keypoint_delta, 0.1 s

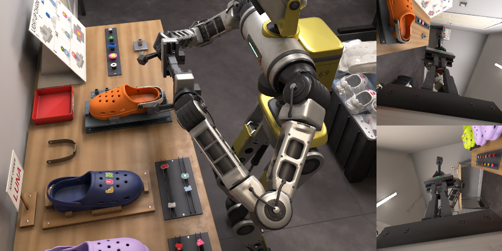R -44 712 931, 20 -17 -96, -5 98 -18, 9. L -38 708 906, -19 17 97, 4 -98 18, 20. Base. Camera 1830, -1 71 71, 100 1 0

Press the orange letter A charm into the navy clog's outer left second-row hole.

R500500500501481504499518496 L500500500500505499501496501 B500500500
